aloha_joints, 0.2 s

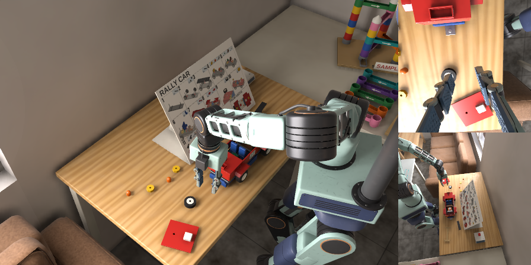R joints -78 56 -70 132 74 55 60, 361 116 117, 0 0 -100, -97 23 0, 41. Torso joints 407. Base. Camera 192 845 1138, 18 -66 -73, -96 -28 1
[-1.356, 0.983, -1.229, 2.301, 1.283, 0.954, 1.053, 0.30, 0.407, 0.000, 0.000, 0.000]

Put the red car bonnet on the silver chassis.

[-1.411, 1.021, -1.164, 2.209, 1.292, 0.948, 1.132, 0.30, 0.407, 0.000, 0.000, 0.000]
